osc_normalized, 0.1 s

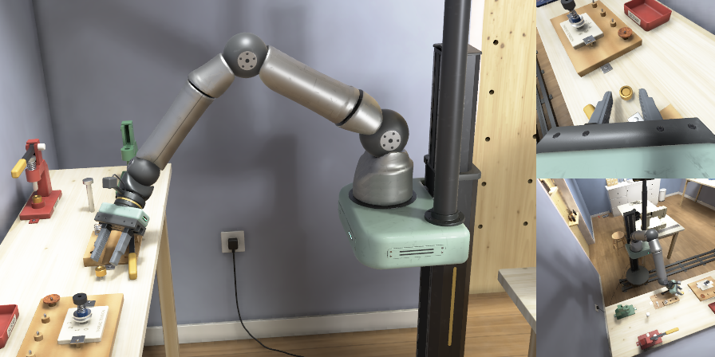R 699 155 44, 39 66 -64, 86 -51 0, 42. Base. Camera 434 1587 794, -7 -92 -38, -100 9 -4

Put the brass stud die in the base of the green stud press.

[0.018, 0.028, -0.029, 0.000, 0.000, 0.000, 0.24, 0.000, 0.000, 0.000]
